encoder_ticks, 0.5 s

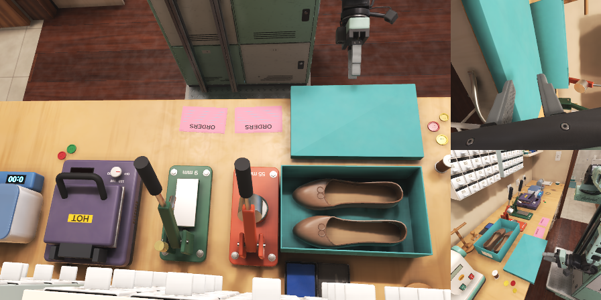R joints -94 78 0 95 -83 72 82, 392 342 60, 94 0 -33, 33 0 94, 32. Torso joints 760. Camera 900 162 913, -32 -15 -93, -6 99 -14
973,2932,2053,3124,1108,2869,2979,32,760

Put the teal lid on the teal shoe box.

1004,3008,2120,3053,1061,3028,2993,44,759
